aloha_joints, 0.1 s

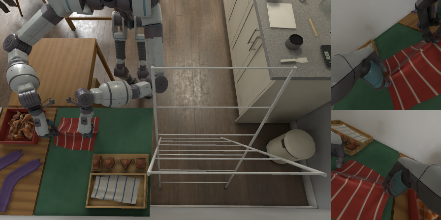R joints 77 54 -49 103 52 -65 40, 797 -281 66, 0 15 -99, 100 5 0, 0, tips 15 49 151, 25 63 155, 9 56 78. L joints 75 11 -52 99 12 -97 55, 765 -89 48, 1 0 -100, -100 -5 -1, 15, tips 21 -33 153, 23 -83 155, 9 -54 93. Torso joints 407. Base. Camera 1060 394 1210, -37 -4 -93, -9 100 -1
[1.314, 0.190, -0.902, 1.737, 0.214, -1.694, 0.958, 0.13, 0.021, -0.033, 0.153, 0.023, -0.083, 0.155, 0.009, -0.054, 0.093, 1.348, 0.944, -0.848, 1.791, 0.909, -1.130, 0.702, 0.00, 0.015, 0.049, 0.151, 0.025, 0.063, 0.155, 0.009, 0.056, 0.078, 0.407, 0.000, 0.000, 0.000]

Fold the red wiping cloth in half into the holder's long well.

[1.295, 0.194, -0.909, 1.726, 0.200, -1.665, 0.962, 0.13, 0.021, -0.033, 0.153, 0.023, -0.083, 0.155, 0.009, -0.054, 0.092, 1.349, 0.945, -0.847, 1.792, 0.909, -1.131, 0.702, 0.00, 0.022, 0.057, 0.149, 0.027, 0.050, 0.149, 0.009, 0.056, 0.078, 0.407, 0.000, 0.000, 0.000]
